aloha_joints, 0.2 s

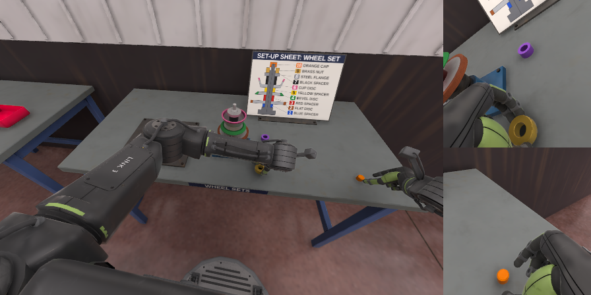R joints 59 87 -81 111 -146 46 -64, 481 -455 853, 40 30 -87, 59 -81 -1, 23, tips 15 20 124, 15 72 125, 6 44 75, -10 40 66, -21 39 59. L joints 77 -1 -97 86 43 -94 107, 484 -77 824, 0 1 -100, -95 -31 0, 34, tips 15 -22 124, 24 -72 125, 6 -71 125, -10 -40 61, -21 -39 55. Torso joints 375. Base. Camera 100 10 1342, 66 11 -74, 17 -99 0
[1.352, -0.016, -1.689, 1.492, 0.742, -1.640, 1.872, 0.35, 0.015, -0.022, 0.124, 0.024, -0.072, 0.125, 0.006, -0.071, 0.125, -0.010, -0.040, 0.061, -0.021, -0.039, 0.055, 1.038, 1.516, -1.410, 1.940, -2.545, 0.801, -1.122, 0.24, 0.015, 0.020, 0.124, 0.015, 0.072, 0.125, 0.006, 0.044, 0.075, -0.010, 0.040, 0.066, -0.021, 0.039, 0.059, 0.375, 0.000, 0.000, 0.000]

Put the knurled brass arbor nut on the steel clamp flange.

[1.389, -0.014, -1.638, 1.515, 0.777, -1.697, 1.871, 0.20, 0.016, -0.042, 0.119, 0.022, -0.061, 0.123, 0.006, -0.061, 0.122, -0.010, -0.040, 0.059, -0.021, -0.039, 0.054, 1.038, 1.517, -1.410, 1.941, -2.546, 0.800, -1.121, 0.24, 0.015, 0.020, 0.124, 0.015, 0.072, 0.125, 0.006, 0.044, 0.075, -0.010, 0.041, 0.065, -0.021, 0.039, 0.059, 0.375, 0.000, 0.000, 0.000]
